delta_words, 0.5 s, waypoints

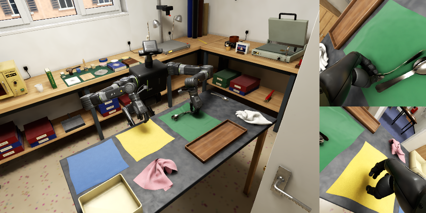R -163 741 1011, -5 100 7, 59 9 -80, 26, tips 15 26 124, 23 67 125, 6 67 125, -10 40 66, -21 39 60. L 178 794 1135, -16 94 30, -50 -34 79, 1, tips 14 -37 125, 23 -53 125, 7 -54 125, -10 -43 56, -22 -41 51. Base. Camera 823, -4 54 84, 100 8 0

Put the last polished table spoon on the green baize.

R right 0 open 1i501500500m500500500r500500500l500500499 L right 0 open 24t501511499i501486500m500488500r500502505l501502505 B500500500
